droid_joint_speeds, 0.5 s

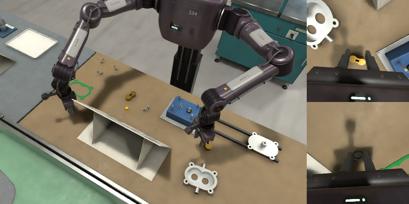R joints 88 35 -124 47 -61 22 -34, 599 -394 34, 0 0 -100, -61 -80 0, 27. L joints 101 46 -120 93 -67 6 -86, 503 262 92, 0 0 -100, -68 -73 0, 38. Torso joints 854. Base. Camera 1132 264 1088, -58 -22 -78, -42 90 5

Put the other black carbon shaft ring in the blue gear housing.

[-0.01, 0.01, 0.00, -0.01, 0.01, 0.02, -0.02, 0.80, 0.00, -0.02, 0.01, 0.02, -0.01, -0.01, 0.03, 0.65, 0.000, 0.016, 0.158, -0.151]
